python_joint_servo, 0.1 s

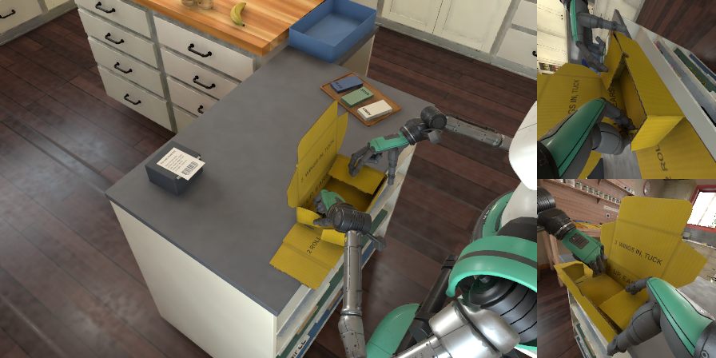R joints 3 44 -7 126 70 -58 5, 413 -123 929, -5 49 -87, 86 47 22, 96, tips 15 -8 124, 23 101 126, 6 104 125, -10 40 66, -22 39 60. L joints 34 45 -48 125 34 -60 -23, 465 74 902, 52 16 -84, -28 96 1, 0, tips 16 -41 124, 24 -52 125, 9 -53 124, -10 -43 56, -22 -42 51. Torso joints 276. Base. Camera 157 704 1871, 39 -52 -76, -80 -59 0
right.servo_j([0.046, 0.762, -0.119, 2.204, 1.216, -1.012, 0.086])
right.gripper.move(0.096)
right.move_thumb(0.015, -0.008, 0.124)
right.move_index(0.023, 0.101, 0.126)
right.move_middle(0.006, 0.104, 0.125)
right.move_ring(-0.010, 0.040, 0.066)
right.move_little(-0.022, 0.039, 0.060)
left.servo_j([0.595, 0.780, -0.834, 2.178, 0.595, -1.052, -0.402])
left.gripper.move(0.000)
left.move_thumb(0.016, -0.041, 0.124)
left.move_index(0.024, -0.052, 0.125)
left.move_middle(0.009, -0.053, 0.124)
left.move_ring(-0.010, -0.043, 0.056)
left.move_little(-0.022, -0.042, 0.051)
torso.move(0.276)
base.move(0.000, 0.000, 0.000)

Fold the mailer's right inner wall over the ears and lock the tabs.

right.servo_j([0.133, 0.791, -0.168, 2.171, 1.255, -1.084, 0.024])
right.gripper.move(0.092)
right.move_thumb(0.015, -0.007, 0.125)
right.move_index(0.023, 0.101, 0.125)
right.move_middle(0.006, 0.100, 0.125)
right.move_ring(-0.010, 0.040, 0.065)
right.move_little(-0.021, 0.039, 0.059)
left.servo_j([0.596, 0.779, -0.835, 2.175, 0.596, -1.052, -0.403])
left.move_thumb(0.020, -0.074, 0.105)
left.move_index(0.019, -0.035, 0.117)
left.move_middle(0.005, -0.039, 0.116)
left.move_little(-0.022, -0.041, 0.051)
